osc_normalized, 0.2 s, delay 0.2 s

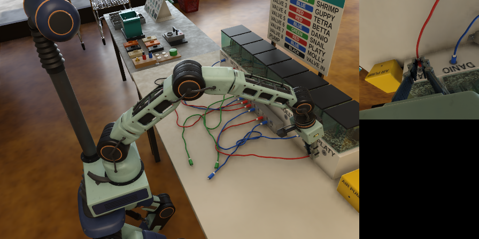R 699 -202 104, 34 0 -94, -1 100 0, 13. Base. Camera 75 -794 929, 18 75 -63, 94 -32 -10

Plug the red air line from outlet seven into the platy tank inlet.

[0.023, -0.017, -0.003, 0.003, 0.005, 0.011, 0.99, 0.000, 0.000, 0.000]
